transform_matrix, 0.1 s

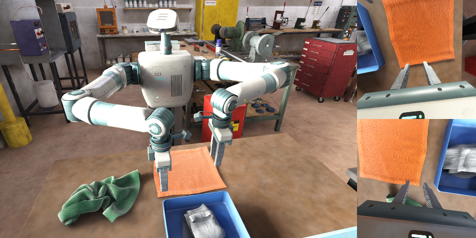R 670 -104 930, -6 1 -100, 100 -3 -6, 46. L 606 114 954, -8 0 -100, -100 3 8, 47. Base. Camera 1228 -156 1499, -86 16 -49, 19 98 0
right matrix: 0.026 0.998 -0.063 0.670 1.000 -0.026 0.011 -0.104 0.010 -0.063 -0.998 0.930; gripper: 0.046
left matrix: -0.029 -0.996 -0.082 0.606 -1.000 0.029 0.001 0.114 0.001 0.082 -0.997 0.954; gripper: 0.047
base: 0.000 0.000 0.000

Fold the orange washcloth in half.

right matrix: 0.027 0.997 -0.071 0.667 1.000 -0.027 0.010 -0.105 0.008 -0.071 -0.997 0.927
left matrix: -0.028 -0.997 -0.070 0.658 -1.000 0.028 0.000 0.111 0.002 0.070 -0.998 0.932
base: 0.000 0.000 -0.001
